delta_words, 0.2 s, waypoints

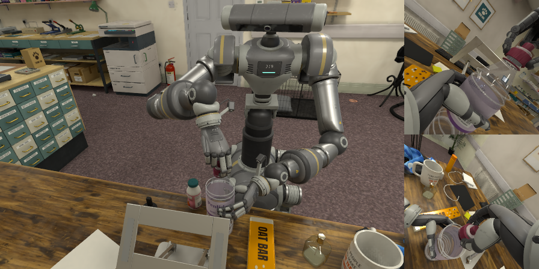R 33 401 474, 0 100 0, 29 0 -96, 28, tips 14 18 104, 20 59 105, 5 60 105, -9 36 47, -19 35 43. L 34 517 470, -99 14 5, 5 0 100, 74, tips 13 8 104, 18 -79 106, 4 -78 105, -10 -79 102, -23 -76 91. Camera 650, -2 53 85, 100 4 0

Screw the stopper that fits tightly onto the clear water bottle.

R down 2 cw 12 close 15t502524493i498489497m500489496r500500500l501499500 L down 1 tipaway 0 close 15t497490502i500502500m500507500r501503500l500500501
